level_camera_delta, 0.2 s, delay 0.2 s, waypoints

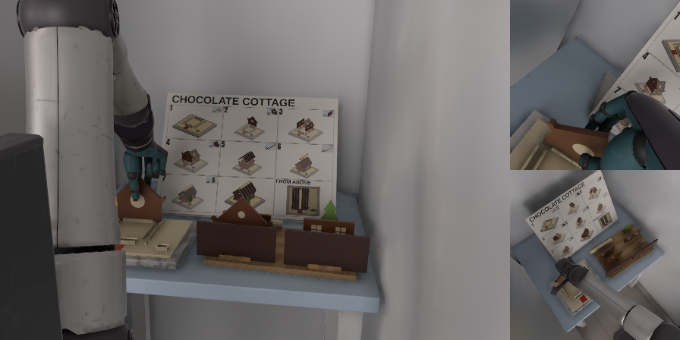R -239 341 990, -6 100 3, 8 -3 100, 23, tips 15 27 124, 24 65 125, 6 65 125, -10 42 59, -22 40 54. Base. Camera 430, 1 28 96, 100 -2 0

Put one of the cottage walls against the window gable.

R500470500500500500497t500502500i500499500m500500500r500498507l501499504 B500500500
